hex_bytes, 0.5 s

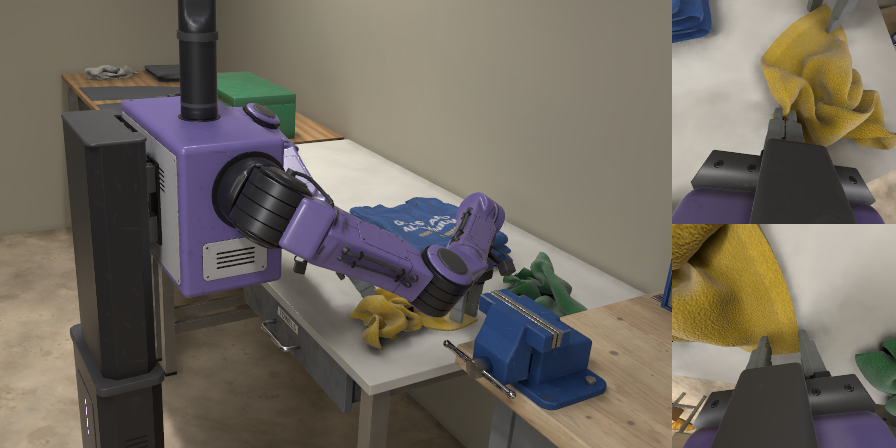R 296 729 1370, -6 100 -6, 69 9 72, 40. L 102 711 1409, 58 82 1, 2 0 -100, 6. Base. Camera 1546, 2 37 93, 100 -5 0

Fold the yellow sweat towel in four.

8027FF7F27FD7EB8039B1800800800800800800F46800800800
